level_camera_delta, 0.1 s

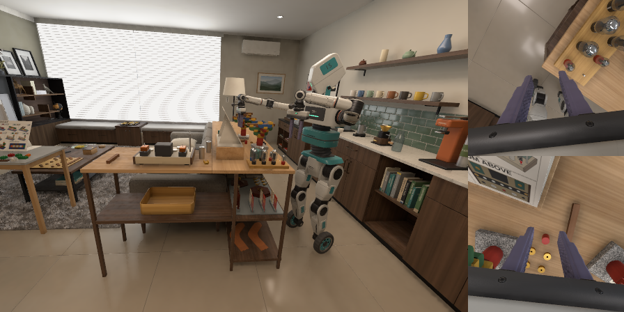R 74 333 1955, 0 100 0, -31 1 95, 43. L 405 278 1306, 0 100 0, -76 0 65, 46. Base. Camera 517, 1 31 95, 100 -5 0

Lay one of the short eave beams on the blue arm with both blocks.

R495526554501500500500 L500500500500500500500 B500500500
